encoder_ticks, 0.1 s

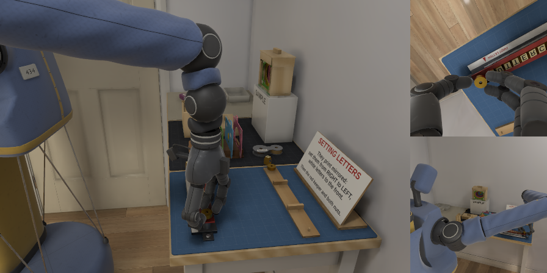R joints 122 53 -130 100 -73 15 65, 757 -464 41, 0 0 -100, 37 93 0, 24, tips 0 -24 159, 15 22 160, -15 22 160. Torso joints 534. Base. Camera 792 -1012 481, -6 91 -41, 100 7 0
3432,2654,572,3188,1214,2221,2783,24,0,-24,159,15,22,160,-15,22,160,534,0,0,2048

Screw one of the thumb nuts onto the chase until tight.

3439,2647,558,3186,1221,2224,2506,24,0,-24,159,15,22,160,-15,22,160,534,0,0,2048
